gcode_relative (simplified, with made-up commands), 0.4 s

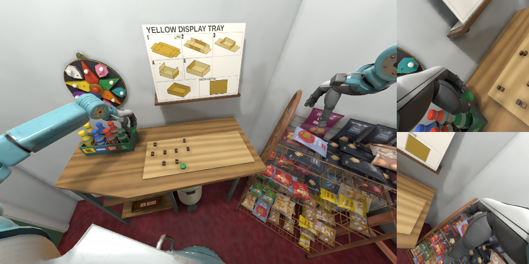R 565 -254 338, 0 0 -100, 100 0 0, 96, tips 15 -12 123, 21 106 124, 4 106 125. L 501 468 150, 0 0 -100, -99 -16 0, 21, tips 15 -28 124, 22 -64 125, 4 -63 126. Base. Camera 123 22 595, 69 19 -70, 26 -96 0

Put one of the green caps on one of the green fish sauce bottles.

T2 G91 G1 X30.0 Y71.3 Z24.3 A0.3 B-0.1 C2.6 S6.3
T2 M100 (index) -0.6 -1.1 0.6
T2 M100 (middle) -0.3 0.5 -1.1
